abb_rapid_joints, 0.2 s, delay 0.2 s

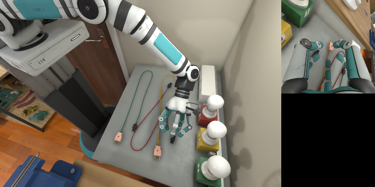R joints -19 83 56 126 -70 56, 692 16 96, 6 -78 -62, -99 2 -12, 53, tips 0 -35 146, 33 -11 147, 20 28 147, -20 28 147, -33 -10 147. Torso joints 864. Camera 743 -192 633, -40 48 -78, 86 48 -15
MoveAbsJ [-18.9,83.0,56.0,126.4,-69.9,56.3], vmax, fine, tool0;
g_MoveTo 53.3;
Set_thumb [0.0,-34.9,146.3];
Set_index [33.2,-10.5,146.9];
Set_middle [20.4,28.0,146.5];
Set_ring [-20.4,27.7,146.6];
Set_little [-33.1,-10.4,146.9];
Set_torso [863.8];

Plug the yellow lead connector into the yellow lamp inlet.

MoveAbsJ [-20.0,96.1,35.9,127.6,-76.0,60.2], vmax, fine, tool0;
Set_thumb [0.0,-34.8,146.3];
Set_index [33.5,-10.7,147.0];
Set_middle [20.7,28.0,147.0];
Set_ring [-20.7,27.9,146.8];
Set_little [-33.5,-10.5,147.0];
